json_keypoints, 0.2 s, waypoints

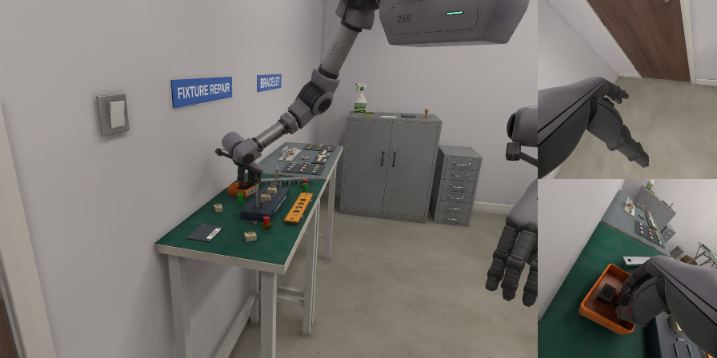R 191 -598 29, 2 -9 -100, -95 -31 1, 25, tips 16 26 124, 22 66 126, 5 66 125, -12 43 55, -28 41 51. L 381 348 206, 0 0 -100, -100 0 0, 96, tips 15 12 123, 26 -105 124, 5 -106 125, -16 -106 122, -40 -102 103. Base. Camera 924 469 476, -59 -75 -30, -79 62 1
{"right": {"points": [188.3, -587.5, 149.0, 212.4, -591.0, 29.4, 169.6, -604.9, 29.6], "thumb": [15.8, 26.2, 124.2], "index": [22.2, 66.1, 125.5], "middle": [5.0, 66.1, 124.9], "ring": [-11.8, 43.3, 55.4], "little": [-27.9, 40.7, 50.5]}, "left": {"points": [381.4, 348.0, 325.9, 323.4, 348.1, 205.9, 439.4, 348.1, 205.9], "thumb": [15.0, 12.0, 123.1], "index": [25.9, -105.4, 124.4], "middle": [5.0, -106.2, 125.3], "ring": [-16.1, -106.3, 121.7], "little": [-39.7, -102.0, 103.2]}, "base": [0.0, 0.0, 0.000]}

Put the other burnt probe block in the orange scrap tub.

{"right": {"points": [188.3, -587.2, 142.2, 205.6, -593.3, 22.6, 176.7, -602.8, 22.8], "thumb": [17.2, 42.5, 119.9], "index": [21.2, 58.0, 122.7], "middle": [5.0, 59.5, 122.4], "ring": [-11.7, 43.3, 55.3], "little": [-27.5, 40.3, 50.9]}, "left": {"points": [381.3, 347.7, 325.9, 323.3, 347.8, 205.9, 439.3, 347.8, 205.8]}, "base": [-0.2, -0.1, 0.000]}
